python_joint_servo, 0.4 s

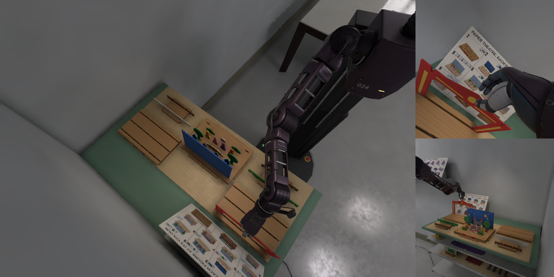R joints 51 21 -32 55 15 -61 36, 680 -251 1095, 6 -2 -100, 94 -34 6, 17, tips 12 25 104, 20 54 105, 5 54 105, -8 34 55, -18 33 50. Torso joints 924. Base. Camera 773 -382 1953, -40 -14 -90, -33 94 0
arm.servo_j([0.883, 0.370, -0.565, 0.952, 0.256, -1.060, 0.636])
arm.gripper.move(0.017)
arm.move_thumb(0.012, 0.025, 0.104)
arm.move_index(0.020, 0.054, 0.105)
arm.move_middle(0.005, 0.054, 0.105)
arm.move_ring(-0.008, 0.034, 0.055)
arm.move_little(-0.018, 0.033, 0.050)
torso.move(0.924)
base.move(0.000, 0.000, 0.000)

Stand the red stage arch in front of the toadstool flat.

arm.servo_j([0.891, 0.361, -0.565, 0.917, 0.252, -1.032, 0.632])
arm.move_thumb(0.013, 0.024, 0.105)
arm.move_ring(-0.008, 0.034, 0.056)
arm.move_little(-0.018, 0.033, 0.049)
